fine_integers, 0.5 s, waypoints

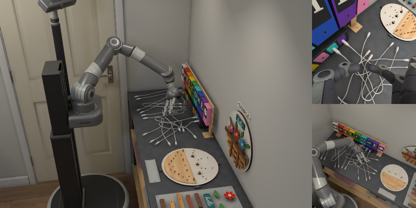R 668 -5 949, 21 -54 -82, -80 -57 17, 21, tips 0 -23 158, 30 125 157, 0 21 160, -30 123 159. Base. Camera 215 -1890 2144, 13 85 -50, 99 -16 -1
66755,-532,94926,23908,-11573,6203,2124,0,-2346,15785,3034,12500,15675,0,2108,15963,-3034,12255,15895,0,0,0

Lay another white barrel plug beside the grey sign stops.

65360,-1409,95018,19297,-17108,5276,2173,0,-2334,15791,3034,12494,15685,0,2061,15983,-3034,12503,15657,2,0,1
